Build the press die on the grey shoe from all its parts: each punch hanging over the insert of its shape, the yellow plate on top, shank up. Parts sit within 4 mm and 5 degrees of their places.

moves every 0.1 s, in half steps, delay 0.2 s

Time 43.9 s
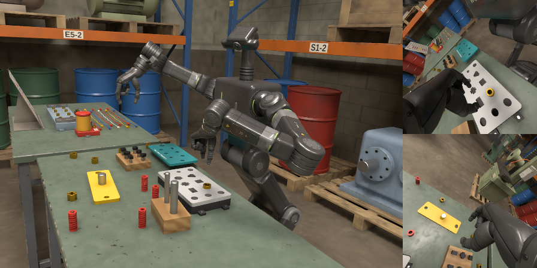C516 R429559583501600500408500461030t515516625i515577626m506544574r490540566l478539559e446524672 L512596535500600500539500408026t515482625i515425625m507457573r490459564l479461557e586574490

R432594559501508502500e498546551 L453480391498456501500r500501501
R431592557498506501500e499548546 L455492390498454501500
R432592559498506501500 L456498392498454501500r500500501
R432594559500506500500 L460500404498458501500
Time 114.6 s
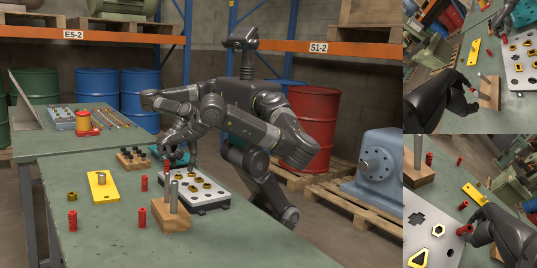C516 R473617572500600500414500449010t515529624i515562626m507545563r490542556l478542551e444567647 L493588490500600500586499449026t515482625i515425625m507457574r490460566l478461559e581569488

R501508502
R501510502
hold
hold
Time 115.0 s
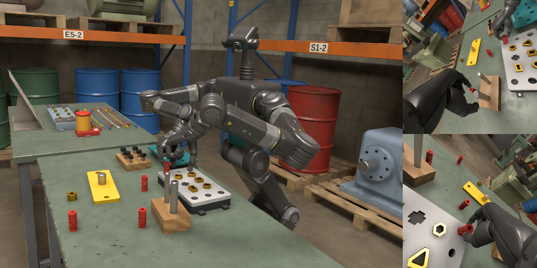C516 R473619572500600500414500449010t515529624i515562626m507545563r490542556l478542551e444568647 L493588490500600500586499449026t515482625i515425625m507457574r490460566l478461559e581569488

Rt501514496i502486496r500501499 L499498498
Rt500507498i501493498r500501500 L495496478
Rt500499500i500500499r500499500 L490496451
R499496503i500501500r500499500 L484496424
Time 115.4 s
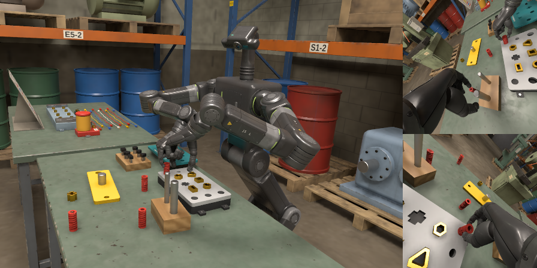C516 R473619572500600500414500449010t515529624i515563626m507545563r490543556l478542551e444568647 L492588488500600500586500449026t515482625i515425625m507457574r490460566l478461559e580569488

R499492503t500499500i500501500 L480496407
R499468503t500498500i500502500 L479496402
R494446497500494500500t500497500i500503500 L479496409
R471448475500478500500t500492500i500509500m500500503r500499504l500500502 L485494429
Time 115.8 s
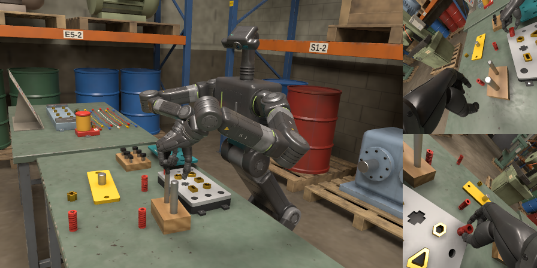C516 R473617572500600500414500449013t515526625i515565626m507545563r490542556l478542551e444567647 L488588469500600501586500449026t515482625i515425625m507457574r490460566l478461559e569568489

R446464450500464500500i500509500m500499507l500499503 L490494451
R429484436500454500500t500496500i500506500r500499507 L496496475
R425504431500450500500m499500506l501498505
R439530444498458501500m499499505r500500504
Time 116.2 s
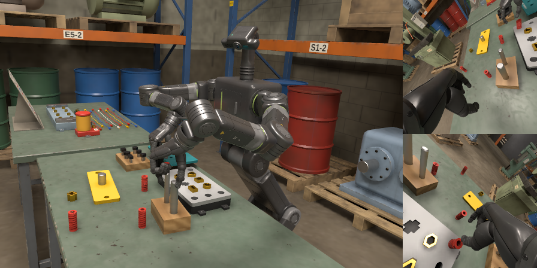C516 R465609565500600501425500434024t515520625i515573626m507544568r490541560l478541554e442561649 L486587458500600501586500449026t515482625i515425625m507457574r490460566l478461559e560564489

R457552462498472501500r500500502l500500503
R479560482497484499500m500500502r500500502l500500502
R491554496
R499532503 L500496504
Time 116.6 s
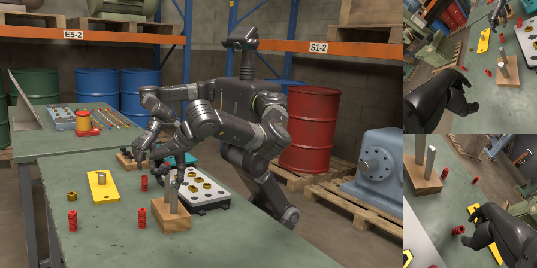C516 R453617554500600501444501417024t515519625i515574626m506543574r490540565l478540558e442562650 L486587457500600500586500449026t515482625i515425625m507457574r490460566l478461559e559563489

hold
R501500502
hold
hold
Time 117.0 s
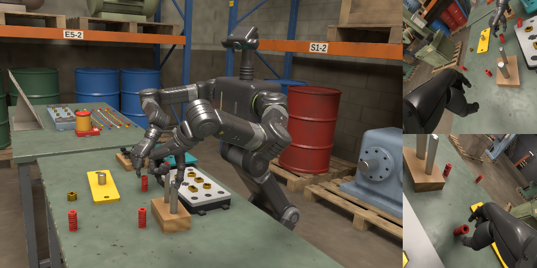C516 R453622553500600500446500416025t515519625i515574626m506544574r490540566l478540559e443566650 L486587457500600500586500449026t515482625i515425625m507457574r490460566l478461559e559563489

hold
R502508504t500506500i500494500
R504516503
R504518503i500494500
R501514502t500505500i500494500
R501508502t500504500i500494500
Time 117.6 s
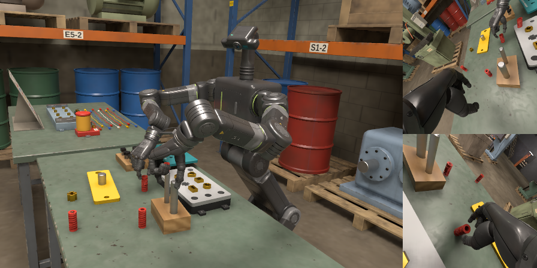C516 R453625553500600500446500416018t515524625i515570626m506544574r490540566l478540559e443567650 L486587457500600500586500449026t515482625i515425625m507457574r490460566l478461559e559563489

Rt500505500i500494500
Rt500500499i500493500
Rt500505498i500494498
Rt501511497i502489496m500500497r500500497l501500498
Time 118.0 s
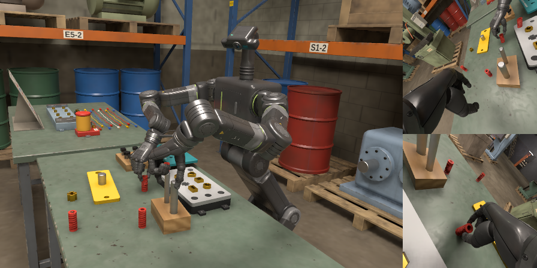C516 R453627553500600500446500416011t515528625i515565626m506544574r490540566l478540559e443569650 L486587457500600500586500449026t515482625i515425625m507457574r490460566l478461559e559563489

Rt501517496i502487495
Rm500500497r500500497l501500497
R501492502m500500497r500500497
R503464501t502515496m500500497l500500498
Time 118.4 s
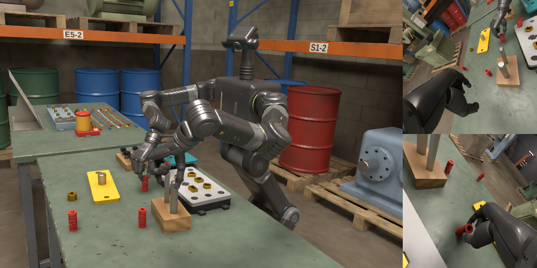C516 R453627553500600500446500416010t515528624i516562625m506544572r490540564l479540557e443569650 L486587457500600500586500449026t515482625i515425625m507457574r490460566l478461559e559563489

R508434498500498500500m500500497r500500497l500500498
R523416488501492502500
R545416474501484502500m500500497r500501497l500501498
R574436456500476500500
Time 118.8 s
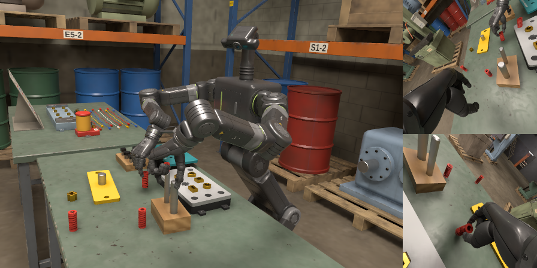C516 R454618553500600500446500416010t515528624i515562625m506544568r490540560l479540554e443563649 L486587457500600500586500449026t515482625i515425625m507457574r490460566l478461559e559563489

R593460441500470500500
R602484436500466500500m500500497r500501498l500501498
R606492434499464498500e535508418
R607496433499464498500
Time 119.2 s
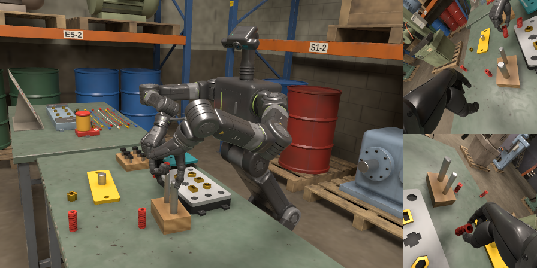C516 R470607542499600501463500407010t515528624i515562625m506544566r490541558l479541553e446558635 L486587457500600500586500449026t515482625i515425625m507457574r490460566l478461559e559563489

R607498433498466501500m500501499r499501499
R602504436498468501500
R592512444499470498500
R561528465499480498500
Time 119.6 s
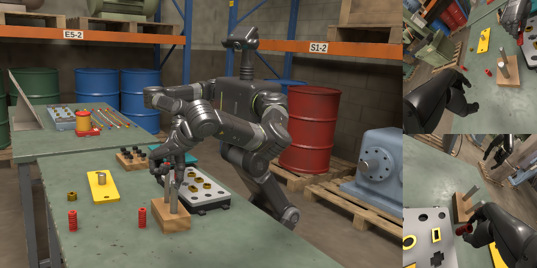C516 R493607527499600500488500401010t515528624i515562625m506545563r490542556l478541551e456559618 L486587457500600500586500449026t515482625i515425625m507457574r490460566l478461559e559563489

R527540488497490499500
R504530500
hold
R499498503
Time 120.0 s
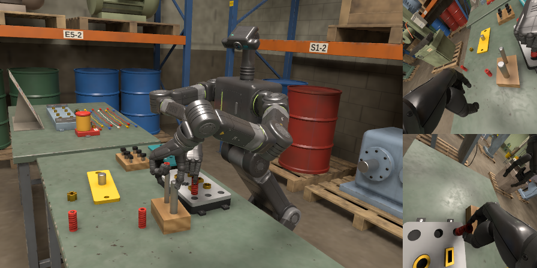C516 R504614520500600500501500400010t515528624i515562625m506545563r490542556l478542551e461563612 L486587457500600500586500449026t515482625i515425625m507457574r490460566l478461559e559563489

hold
hold
R502498504
hold
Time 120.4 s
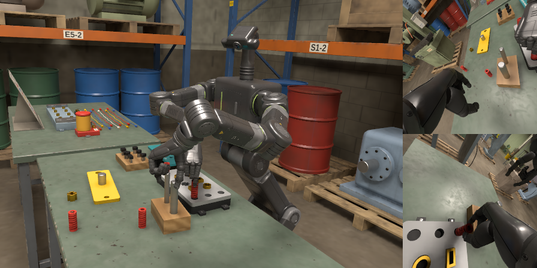C516 R504614520500600500501500400010t515528624i515562625m506545563r490542556l478542551e461563612 L486587457500600500586500449026t515482625i515425625m507457574r490460566l478461559e559563489

R501500502
R501504502
R501508502
R501508502
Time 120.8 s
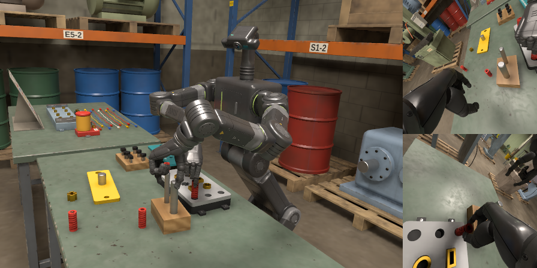C516 R504615520500600500501500400010t515528624i515562625m506545563r490542556l478542551e461563612 L486587457500600500586500449026t515482625i515425625m507457574r490460566l478461559e559563489

R502508504
R502510504
R501510502
R499508503
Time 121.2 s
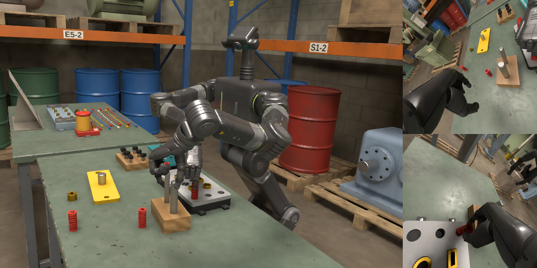C516 R504617520500600500501500400010t515528624i515562625m506545563r490542556l478542551e461564612 L486587457500600500586500449026t515482625i515425625m507457574r490460566l478461559e559563489

R500506504501500502500
hold
R501498502500500500500
hold
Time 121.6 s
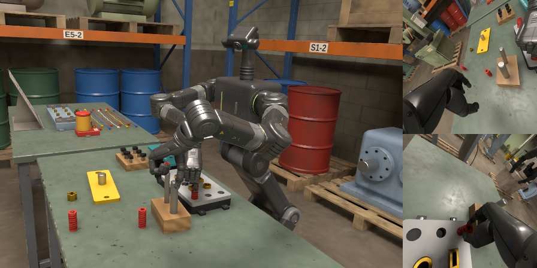C516 R504619520500600500501500400010t515528624i515562625m506545563r490542556l478542551e462565612 L486587457500600500586500449026t515482625i515425625m507457574r490460566l478461559e559563489

hold
Rt501508498i501493498 L484516525500506500500t500499500i500501500
Rt500501500i500499500 L466538550500512500500
R500496504t500499500i500501500 L449558570500520500500
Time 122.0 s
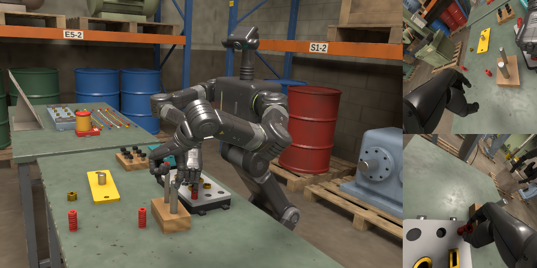C516 R504619520500600500501500400010t515528624i515562625m506545563r490542556l478542551e462565612 L486587457500600500586500449026t515482625i515425625m507457574r490460566l478461559e559563489

R500490504t500498500i500501500 L442566579500522500500
R499464503t500498500i500502500 L439572585500524500500
R500434504t500498500i500502500 L439572585500522500500e461534521
R494412510t500495500i500506500m500500502r500499502l500499502 L444570578500520500500e460530523
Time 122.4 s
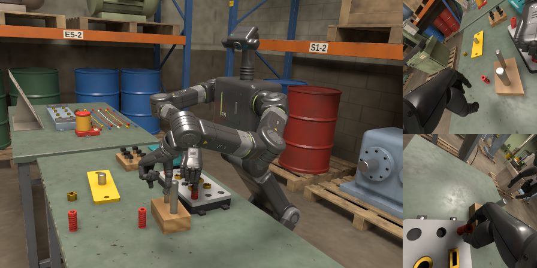C516 R504618520500600500501500400014t515526624i515565626m506545563r489542556l478542551e461564612 L474601472501600500578499437025t515481625i515426625m507457574r490460566l478461559e553572493

R487404518500502500500t501497500m500499506r500498506l500499503 L455570565500518500500e464530526
R472404533500506500500i500504500l501497504e477426526 L471568543499512503500
R457416548500508500500m500500506l501499505e470428541 L487556518
R438434567500510500500m500499505r500500502e458450566 L500532504
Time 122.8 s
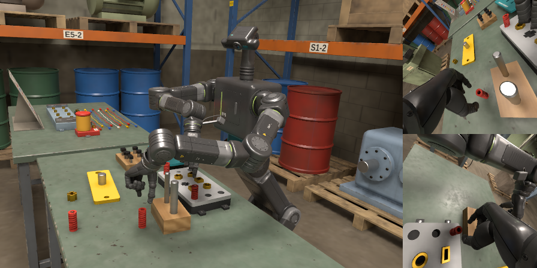C516 R502600522500600500500500400020t515522624i515570626m506544567r490540560l478540553e458552615 L463616487501600500568499426025t515481625i515426625m507457574r490460566l478461559e546579498

R424452584500512500500r500500502l500500503e450474585 L502510504500500500500
R414474594502512499500m500499503e450492597
R410490598502512499500r500500502l500500502
R409498596502514499500r500500502
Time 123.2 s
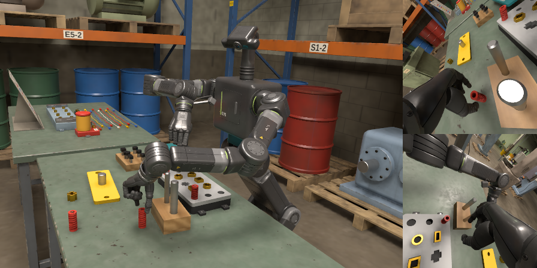C516 R490588534499600499493499400020t515522624i515571626m507543572r490540563l478539558e450545627 L463623487500600500567500426025t515481625i515426625m507457574r490460566l478461559e546580499

R412498595500514500500l501500501
R414498594501514502500
R411498597503514501500
R410498596502514499500
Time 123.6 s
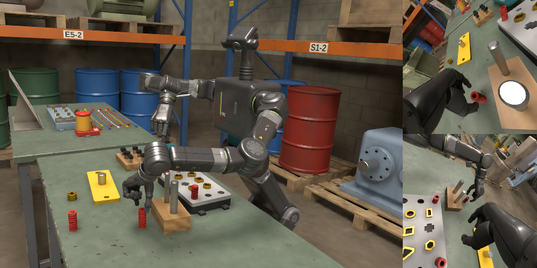C516 R471587554500600499483499401020t515522624i515571626m507543574r490540565l478539560e442546650 L462623488500600500567499426025t515481625i515426625m507457574r490460566l478461559e546581499

R412500595500514500500
R412500595500514500500
R417498590500512500500
R432498573502510499500
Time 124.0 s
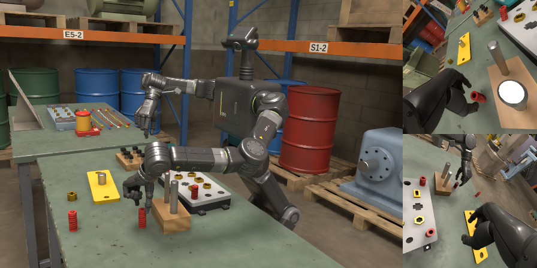C516 R450587576500600500472500404020t515522624i515571626m507543574r490540566l479539560e442549680 L463623488500600500567500426025t515481625i515426625m507457574r490460566l478461559e546581499

R451498553503508501500
R476498527
R493498508
hold
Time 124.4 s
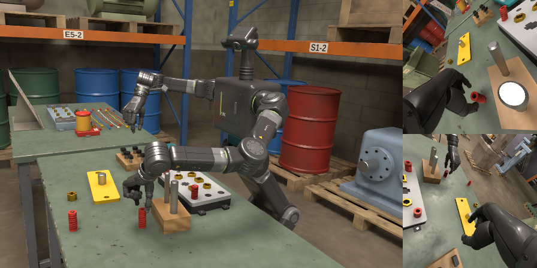C516 R438587589500600500466500406020t515522624i515571626m507543574r490540566l479539560e444550690 L462623488500600500567499426025t515481625i515426625m507457574r490460566l478461559e546581499

hold
hold
hold
L503496501
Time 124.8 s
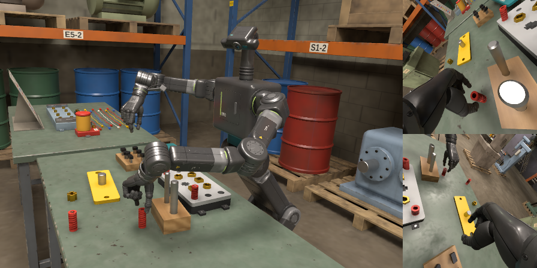C516 R436587590500600501465500406020t515522624i515571626m507543574r490540566l479539560e444550691 L462623488500600500567499426025t515481625i515426625m507457574r490460566l478461559e546581499

R504498500
hold
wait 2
L503506501t500495500i500505500
L503516501
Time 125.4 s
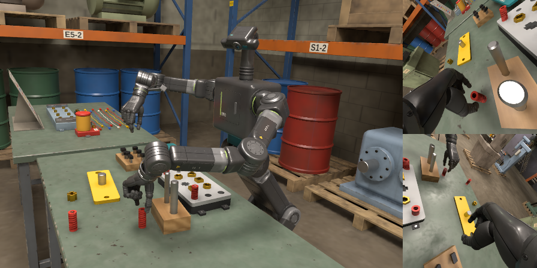C516 R437587590500600501465500406020t515522624i515571626m507543574r490540566l479539560e444550691 L463622488500600500567499426025t515481625i515426625m507457574r490460566l478461559e546581498

L503520501t500495500i500505500
L503516501t500495500i500505500
L503508501t500495500i500505500
Lt500495500i500505500
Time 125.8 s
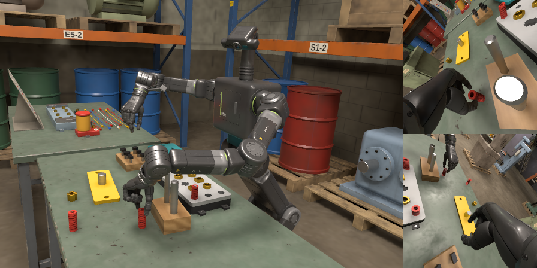C516 R437587590499600501465500406020t515522624i515571626m507543574r490540566l479539560e444550691 L463626487500600500567499426018t515476625i515431626m507457574r490460566l478461559e546582499

Lt500495500i500506500
Lt500498500i500506500
Lt500497499i500504499
Lt500491497i501508497m500500498r500500498l501500499
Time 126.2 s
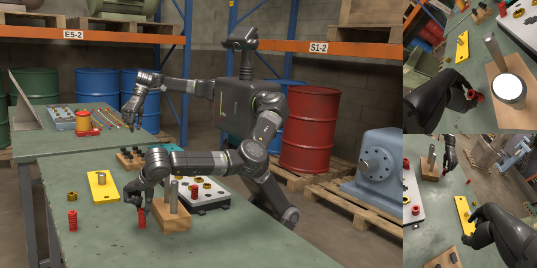C516 R437587590499600501465500406020t515522624i515571626m507543574r490540566l479539560e444550691 L463627487500600500567499426011t515472625i515436626m507457574r490460566l478461559e546582499

Lt501485495i502513495m500500497r500500497l501500497
L503492501t501484495m500500497
L501464502i502514496m500500497r500500497
L502428504m500500497r500500497l500500498
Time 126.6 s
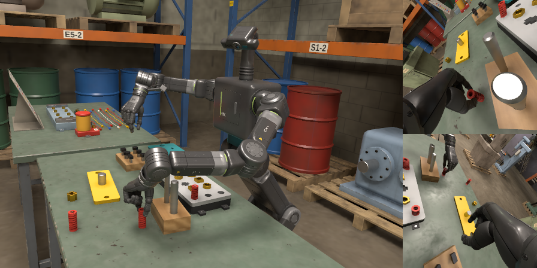C516 R437587590500600501465500406020t515522624i515571626m507543574r490540566l479539560e444550691 L463627487500600500567499426009t515471624i515437625m507457572r490460564l479460558e546582499

L506404506t501486496m500500497l500500498
L511396508500502500500m500500497r500500497l500499498
L518394513500504500500
L526398520500506500500m500500497r500499497l500499498e514460484
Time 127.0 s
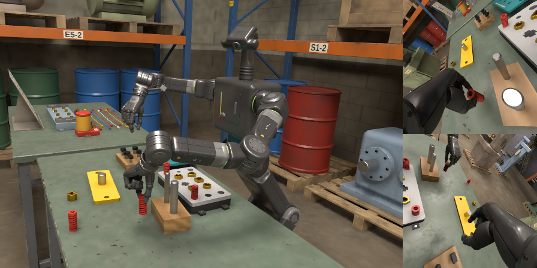C516 R437587590500600501465500406020t515522624i515571626m507543574r490540566l479539560e444550691 L464609488500600499567499426009t515470624i515437626m507456568r490460560l479460555e546576497

L539404531502508499500
L553412540502510499500m500500497r500499498l500499498
L571424553500514500500
L589434564500518500500
